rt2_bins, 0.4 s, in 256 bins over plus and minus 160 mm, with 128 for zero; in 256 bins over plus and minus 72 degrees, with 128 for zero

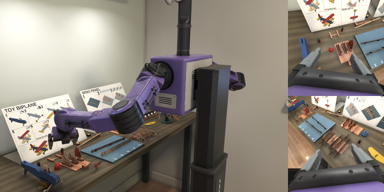R 333 -274 150, 50 59 -64, 76 -65 0, 94. L 432 419 147, 57 -31 -76, -48 -88 0, 94. Base. Camera -497 1136 628, 55 -81 -22, -83 -56 1

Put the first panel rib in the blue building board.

0 135 133 123 127 130 118 130 128 128 128 128 128 128 0 128 128 128
